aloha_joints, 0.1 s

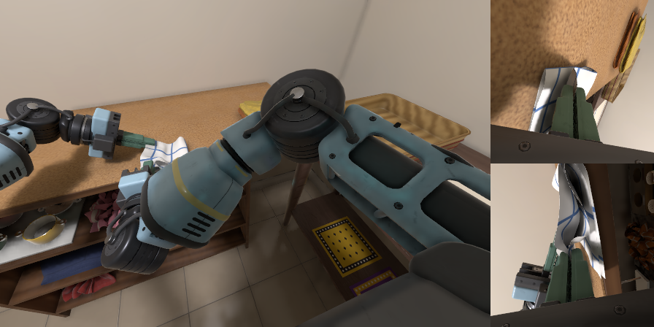R joints 134 -10 -120 96 19 -96 -147, 591 95 877, 99 0 -12, -12 0 -99, 2. L joints 118 30 -82 58 -43 64 -162, 679 95 883, 4 -85 -52, 3 -52 85, 2. Torso joints 288. Base. Head -19 45. Camera 227 -26 1192, 67 -23 -70, -32 -95 0
[2.056, 0.516, -1.438, 1.013, -0.746, 1.125, -2.830, 0.02, 2.332, -0.171, -2.087, 1.667, 0.332, -1.668, -2.566, 0.02, 0.288, 0.000, 0.000, 0.000, -0.329, 0.781]

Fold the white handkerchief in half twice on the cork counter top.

[2.058, 0.513, -1.440, 1.006, -0.745, 1.132, -2.824, 0.12, 2.332, -0.171, -2.088, 1.667, 0.332, -1.668, -2.566, 0.00, 0.288, 0.000, 0.000, 0.000, -0.326, 0.781]
